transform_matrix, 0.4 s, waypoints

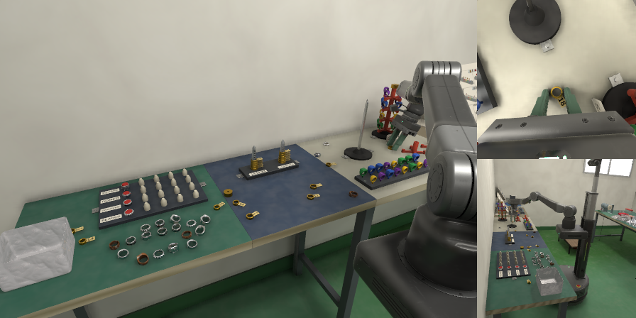R 663 -419 815, 7 35 -93, 98 -20 0, 31. Base. Camera -235 500 1358, 86 -23 -47, -27 -96 -3
matrix: 0.189 0.979 0.074 0.663 0.914 -0.203 0.350 -0.419 0.358 0.002 -0.934 0.815; gripper: 0.031
base: 0.000 0.000 0.000

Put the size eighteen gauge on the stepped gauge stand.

matrix: 0.189 0.979 0.074 0.663 0.914 -0.203 0.350 -0.419 0.358 0.001 -0.934 0.815; gripper: 0.000
